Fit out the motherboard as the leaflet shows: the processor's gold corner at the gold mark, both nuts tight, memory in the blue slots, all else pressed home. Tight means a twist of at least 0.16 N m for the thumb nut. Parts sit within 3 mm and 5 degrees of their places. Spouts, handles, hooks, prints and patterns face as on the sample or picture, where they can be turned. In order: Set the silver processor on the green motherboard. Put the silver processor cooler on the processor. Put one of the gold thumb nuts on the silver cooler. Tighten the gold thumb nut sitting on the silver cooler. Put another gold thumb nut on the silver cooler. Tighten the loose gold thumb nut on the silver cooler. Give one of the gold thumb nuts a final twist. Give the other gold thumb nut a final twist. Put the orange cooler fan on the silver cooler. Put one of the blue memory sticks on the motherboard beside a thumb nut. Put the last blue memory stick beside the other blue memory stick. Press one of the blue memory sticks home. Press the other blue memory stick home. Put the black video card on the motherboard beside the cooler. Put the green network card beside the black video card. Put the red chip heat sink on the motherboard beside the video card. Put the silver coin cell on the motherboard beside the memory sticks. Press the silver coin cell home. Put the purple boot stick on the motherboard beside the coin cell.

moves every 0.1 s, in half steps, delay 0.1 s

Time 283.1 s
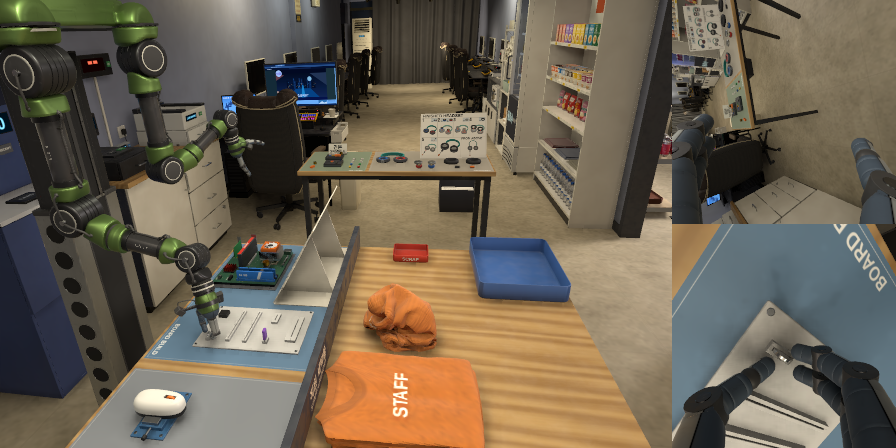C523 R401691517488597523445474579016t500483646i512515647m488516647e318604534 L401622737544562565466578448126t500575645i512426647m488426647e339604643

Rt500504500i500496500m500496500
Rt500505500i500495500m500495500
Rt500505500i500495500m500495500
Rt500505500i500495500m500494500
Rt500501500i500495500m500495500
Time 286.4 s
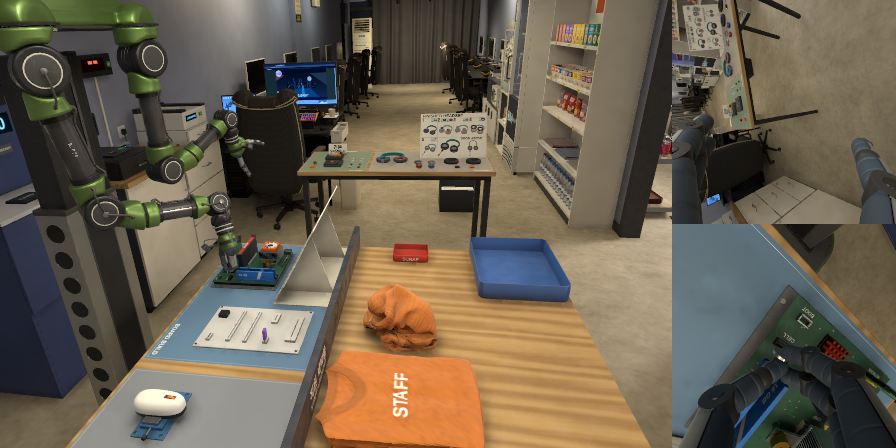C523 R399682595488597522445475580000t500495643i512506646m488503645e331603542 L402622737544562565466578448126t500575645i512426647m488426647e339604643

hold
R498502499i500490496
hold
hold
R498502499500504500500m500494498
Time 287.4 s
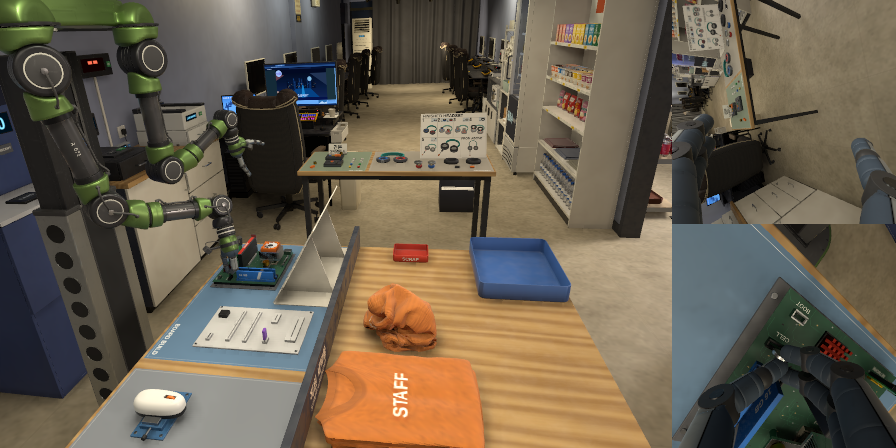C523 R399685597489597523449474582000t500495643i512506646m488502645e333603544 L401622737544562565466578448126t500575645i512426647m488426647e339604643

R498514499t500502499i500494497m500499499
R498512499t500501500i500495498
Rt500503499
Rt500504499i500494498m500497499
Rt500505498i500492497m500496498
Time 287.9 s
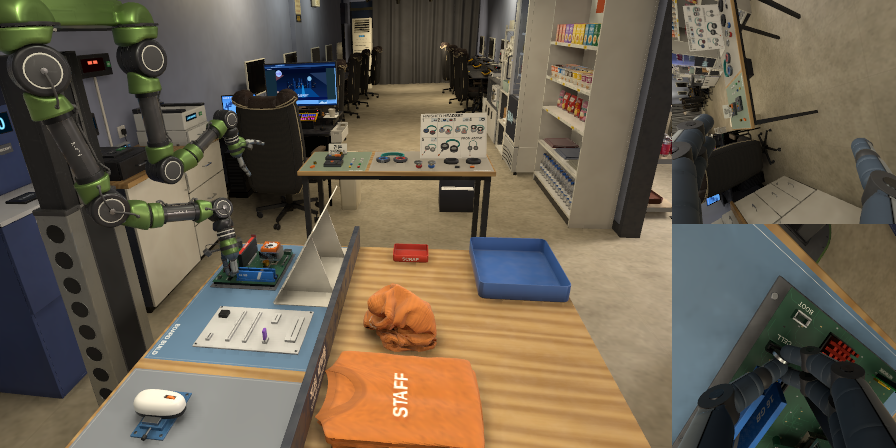C523 R399687597489597523450475583000t500495644i512506646m488503645e333603545 L401622737544562565466578448126t500575645i512426647m488426647e339604643

Rt500506498i500491496m500495498
Rt500507497i500490495m500494497
Ri500489495
Rt500503499i500495498m500497499
R498502499t500499500i500500501m500501500
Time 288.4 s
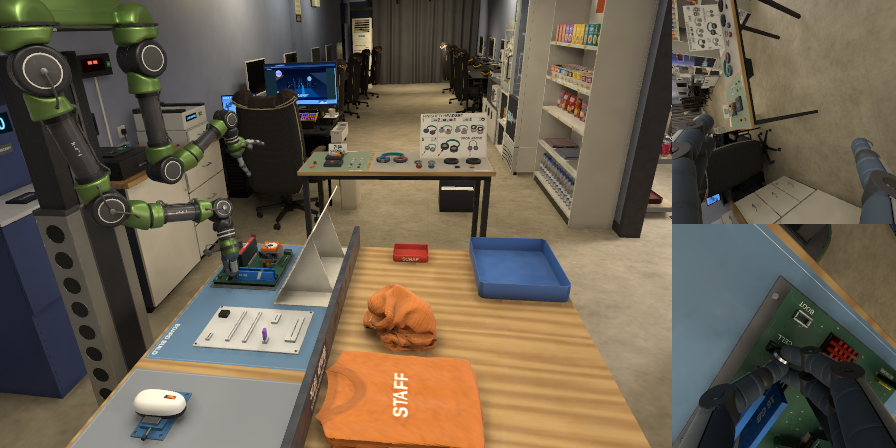C523 R399688597489597523450475583000t500496643i512506646m488503645e333603545 L401622737544562565466578448126t500575645i512426647m488426647e339604643

R498500499t500498500i500502500m500502500
Rt500497500i500503500m500503500
Rt500495500i500503499m500504500
Rt500489502i500508500m500509501
R499492497t500477502i500518499m500518501
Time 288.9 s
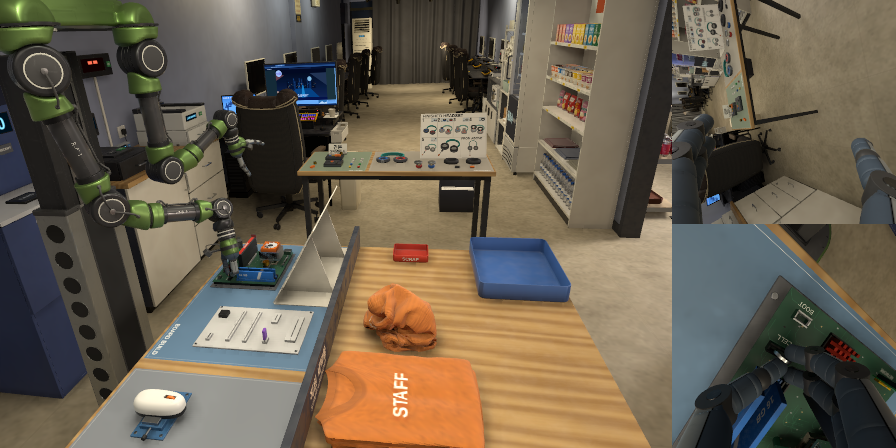C523 R399688597489597523450475583000t500494642i512510646m488507645e333603545 L401622737544562565466578448126t500575645i512426647m488426647e339604643

R497484496t500468502i500520500m500521501
R498472499500502500500t500474501m500517501
R497464501498506499500t500483501
R496466507496514500500t500497500i500502500
R492476514489524499500t500506500
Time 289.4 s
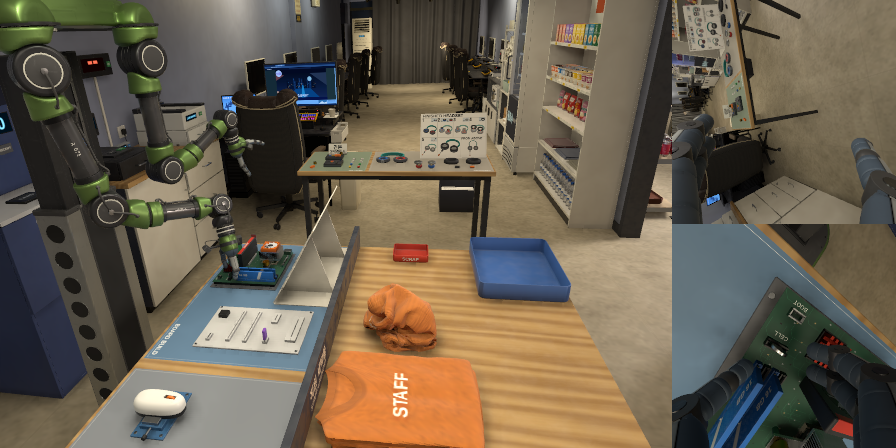C523 R399683597490597523452475584052t500461645i512530646m488529647e333603544 L401622737544562565466578448126t500575645i512426647m488426647e339604643

R489488519487534499500
R488494521483540498500t500505501
R490498522483542498500
R490498522483542498500t500501500
R491498520486538497500
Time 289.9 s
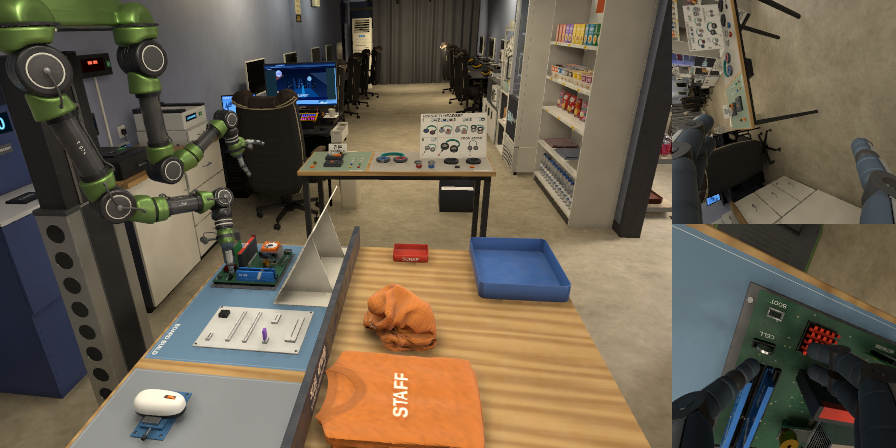C523 R398681601496599515473484595045t500468646i512530646m488530647e335602549 L401622737544562565466578448126t500575645i512426647m488426647e339604643

R491498516488530498500
R492498510491520500500
hold
hold
R497500501500502500500
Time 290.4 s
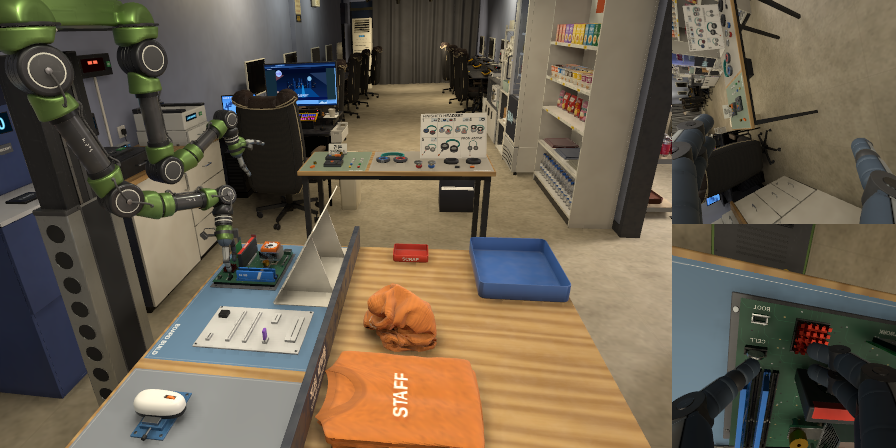C523 R397681603499600508490491599045t500468645i512530646m488530647e339600554 L401622737544562565466578448126t500575645i512426647m488426647e339604643

hold
hold
R498506499
R498512499501500498500
R498520499
R497524501
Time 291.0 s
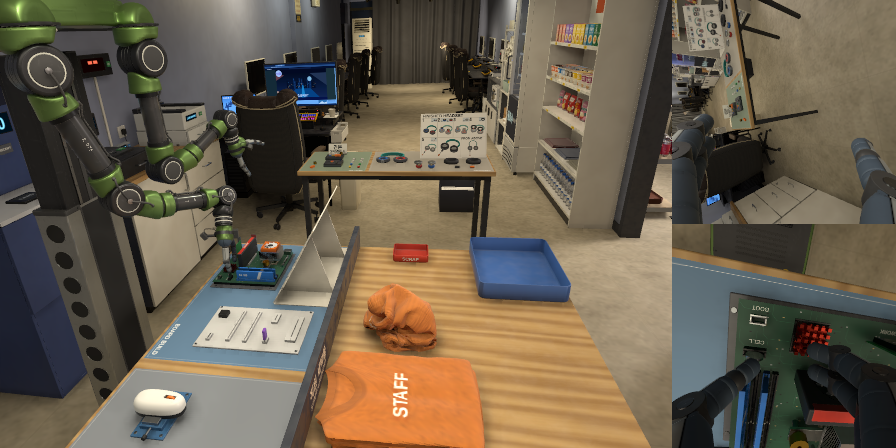C523 R397682604499600509491491599045t500468645i512530646m488530647e340600555 L401622737544562565466578448126t500575645i512426647m488426647e339604643

R497530501
R496532500
R497526501t500503501
Rt500506501
Rt500507501
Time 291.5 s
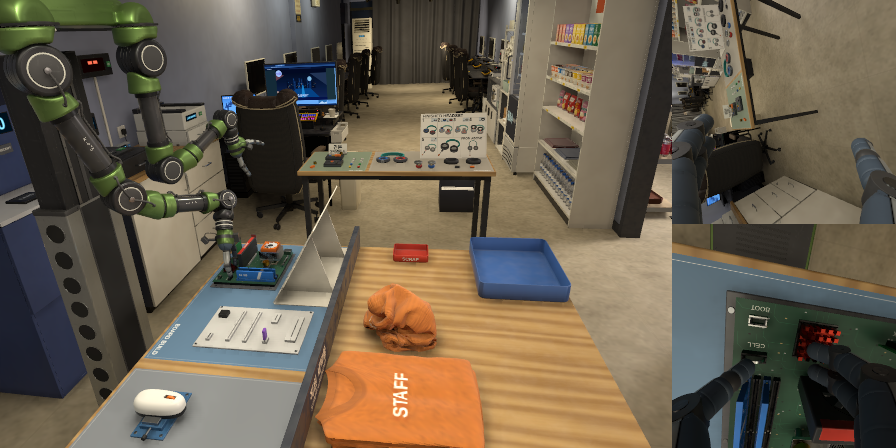C523 R397686603500600507491493599050t500463645i512530646m488530647e341599557 L401622737544562565466578448126t500575645i512426647m488426647e339604643

Rt500509500i500501501
Rt500510499
R489512499502502501500t500510499i500502502
R491508500t500511499i500502503
R491500500i500503503
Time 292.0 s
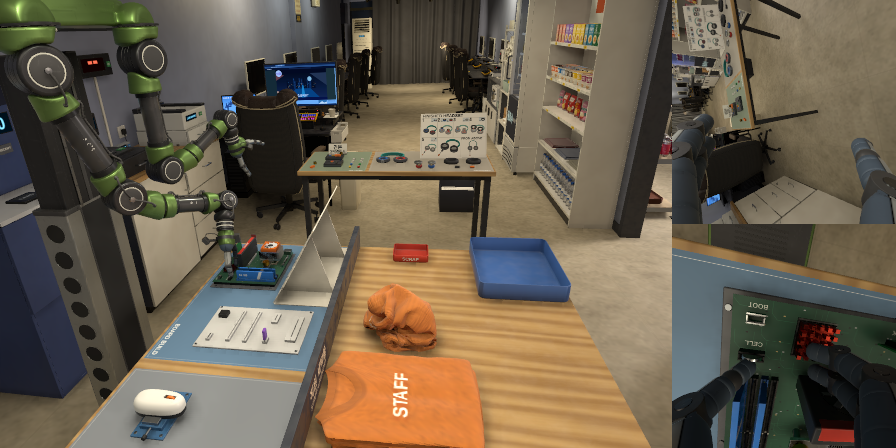C523 R397686604500600509490491599049t500464646i512529645m488530647e341599556 L402622737544562565466578448126t500575645i512426647m488426647e339604643

R491492500t500511498
R491486500t500511498
R491480500t500510498
R489480499i500500499
R490480497i500499499
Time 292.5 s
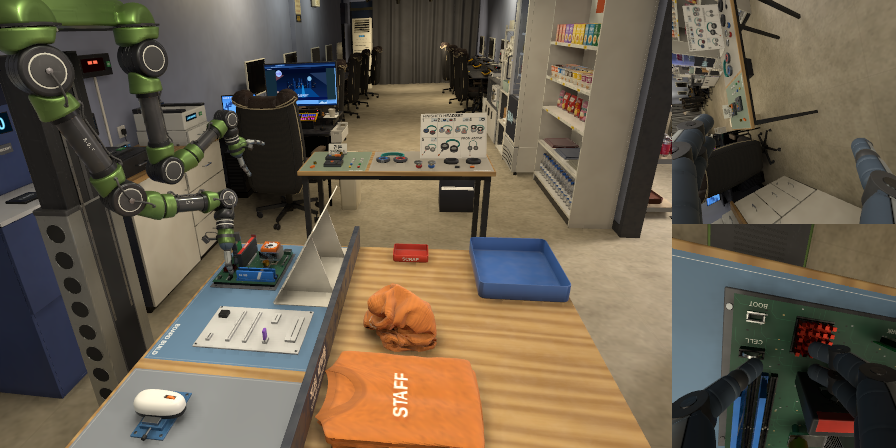C523 R398685604500600509490491599043t500471645i512532648m488530647e340600555 L402622737544562565465578448126t500575645i512426647m488426647e339604643

R495482497t500499500
R499486497t500494501
Rt500493501
hold
hold
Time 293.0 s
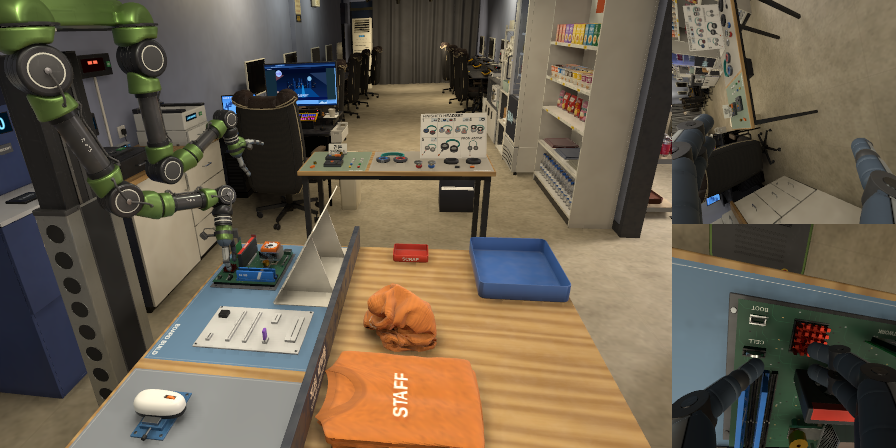C523 R396681604499600509490491599043t500471645i512531647m488530647e339600555 L401622737544562565466578448126t500575645i512426647m488426647e339604643

hold
hold
R494504499
R494510499
R496518500
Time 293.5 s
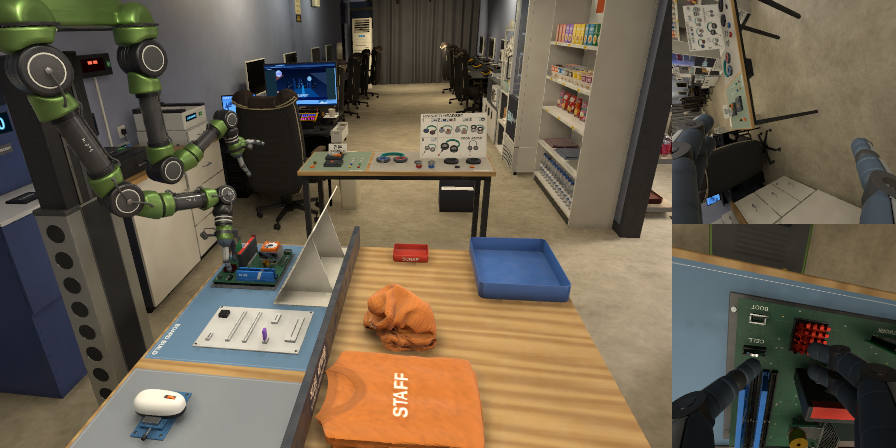C523 R397681604499600509491491599045t500469645i512531647m488530647e339600555 L401622737544562565466578448126t500575645i512426647m488426647e339604643

R497520501
R498518499
R498514499
R499512497500500500500
hold
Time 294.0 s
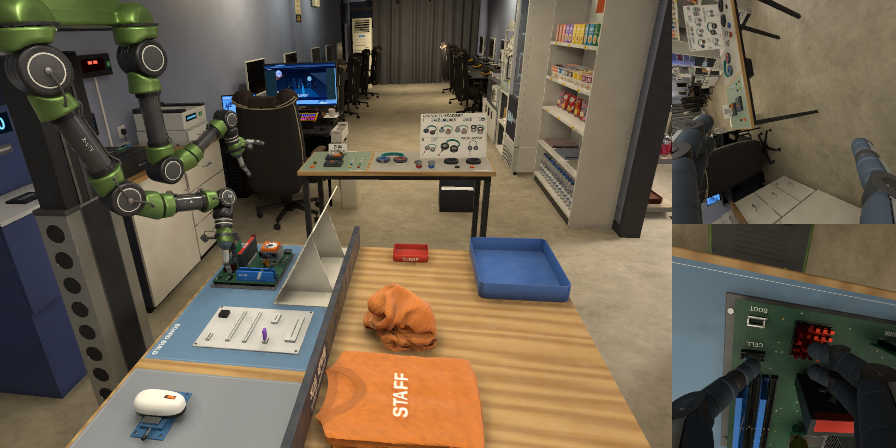C523 R396684604499600509491491599045t500469645i512531647m488530647e340600556 L401622737544562565466578448126t500575645i512426647m488426647e339604643

R499502497t500499501
R499494497
R499486497
R499480497
R497480496
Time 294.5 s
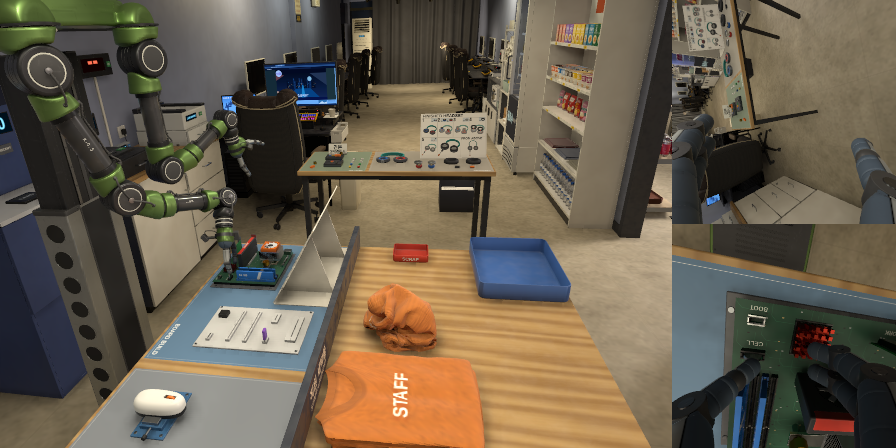C523 R397684604499600508491492599045t500468646i512531647m488530647e340600556 L402623737544562565466578448126t500575645i512426647m488426647e339604643

hold
R496494498
hold
hold
R498486499
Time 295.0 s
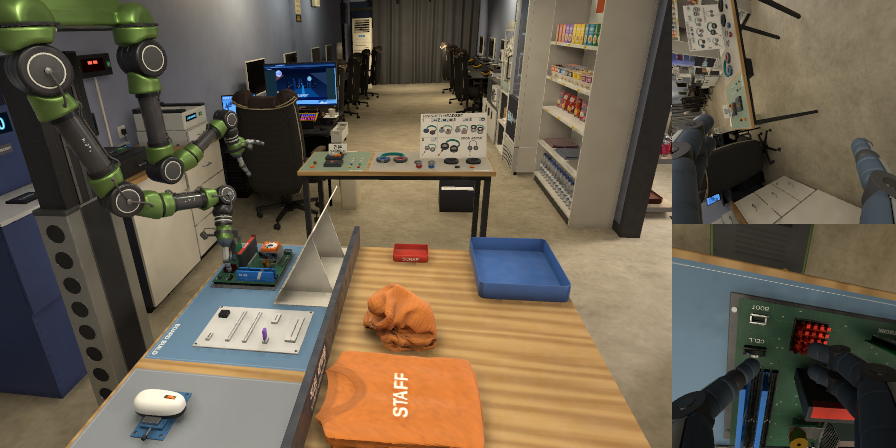C523 R397681604499600509491491599046t500468646i512531647m488530647e339600555 L401622737544562565466578448126t500575645i512426647m488426647e339604643

R499470497t500505500i500495500m500496500
R501440494t500511500i500489500m500495500
R505418482500498500500t500506500i500494500m500495500
R521426450499490502500t500506500i500494500m500495500
R538452414499484502500m500495500
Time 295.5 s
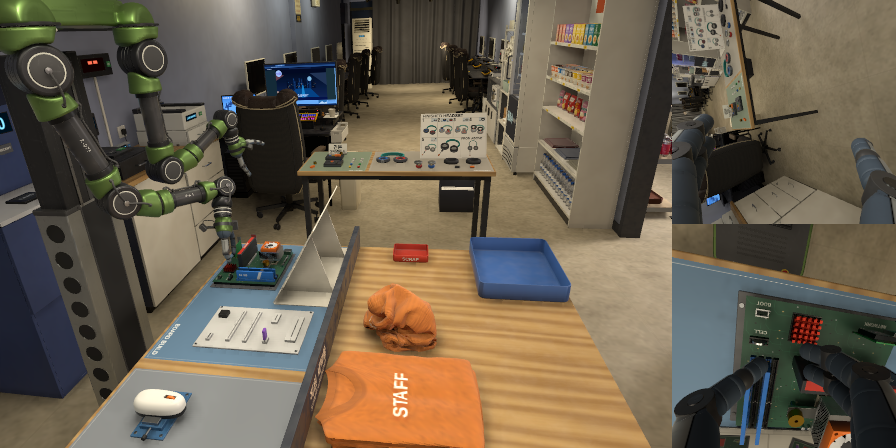C523 R397672602499600509490491599032t500476646i512523647m488525647e338601553 L401622737544562565466578448126t500575645i512426647m488426647e339604643

R554482386500478504500m500499500
R559500373500476504500t500507498i500494498m500496499
R561508369500474504500t500501500i500499500m500498500
R561510369498474504500t500499500m500498500
R561510369499474502500
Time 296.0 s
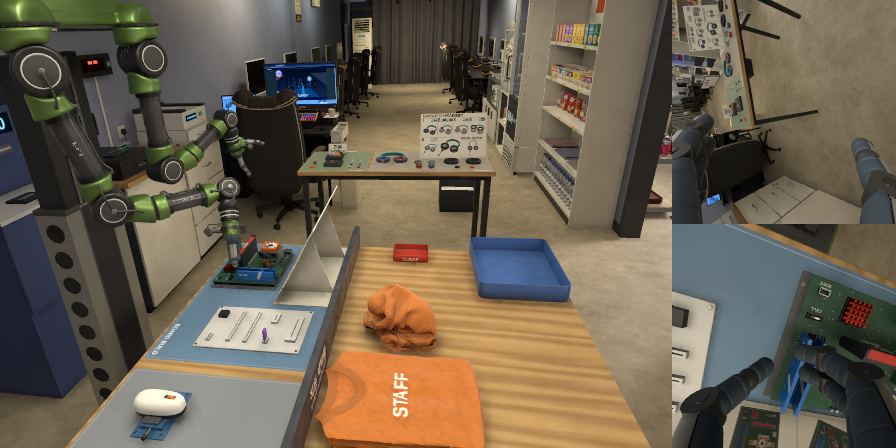C523 R409669580494599509475490596022t500481645i512519646m488521646e336603545 L402622737544562565466578448126t500575645i512426647m488426647e339604643

R561510369499474502500i500501500
R562512367499474502500
R562512367499474502500
R562512367499474502500
R563512370499474502500
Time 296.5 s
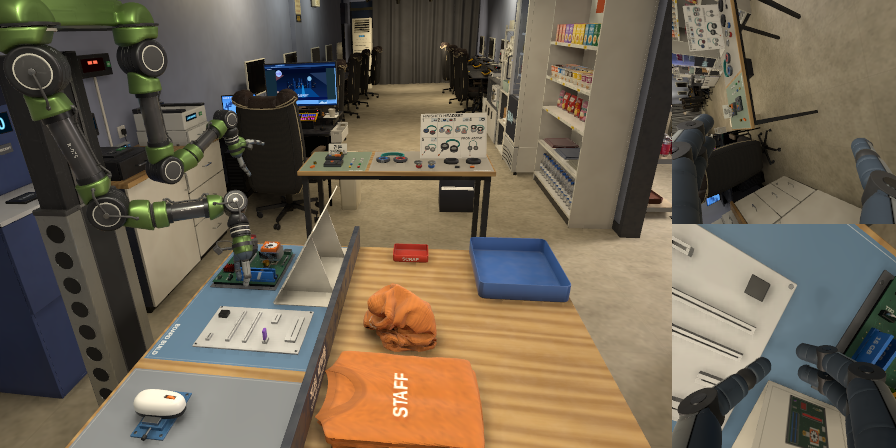C523 R421671554490599508458489590024t500479646i512520647m488520646e337603540 L401622737544562565466578448126t500575645i512426647m488426647e339604643

R563512370498474504500
R563510370496474503500
R563510370499474502500
R563512370499474502500
R559514377499476502500
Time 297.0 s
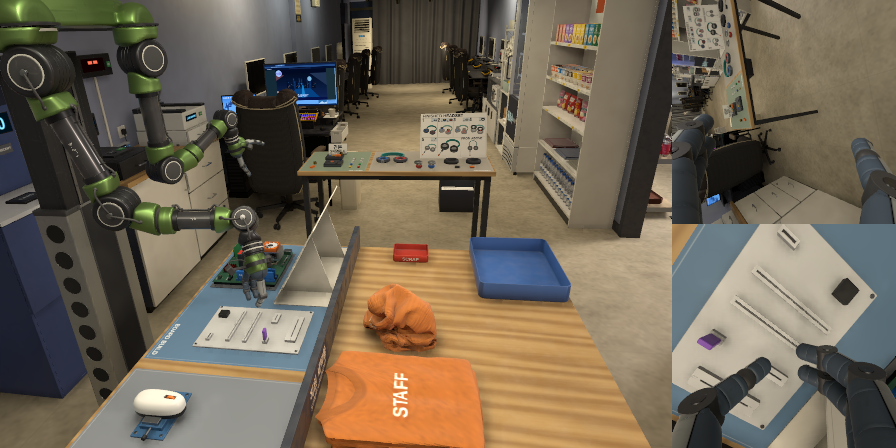C523 R434674528486599505443488581024t500479646i512520647m488520646e345601536 L401622737544562565466578448126t500575645i512426647m488426647e339604643

R552516389499478502500
R535522421
R519528453498490499500
R506522481498496499500
hold
